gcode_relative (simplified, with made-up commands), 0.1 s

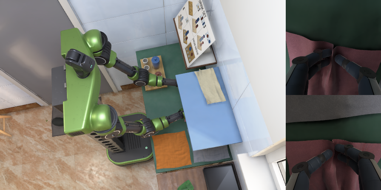R 632 -98 16, -1 0 -100, -100 7 1, 6, tips 0 -10 144, 12 11 145, -12 15 146. L 658 93 15, -1 0 -100, 100 -9 -1, 7, tips 0 12 143, 12 -12 145, -12 -14 145. Base. Camera 350 -612 1825, -6 40 -91, 98 -16 -13

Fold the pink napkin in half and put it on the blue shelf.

T1 G91 G1 X0.0 Y0.0 Z0.0 A0.0 B0.0 C0.0 S0.0
T1 M100 (thumb) 0.0 3.8 -2.5
T1 M100 (index) 0.0 -3.7 -2.0
T1 M100 (middle) 0.0 -3.9 -1.8
T2 G91 G1 X0.0 Y0.0 Z0.0 A0.0 B0.0 C0.0 S0.0
T2 M100 (thumb) 0.0 -3.6 -2.6
T2 M100 (index) 0.0 3.4 -1.7
T2 M100 (middle) 0.0 3.4 -2.0
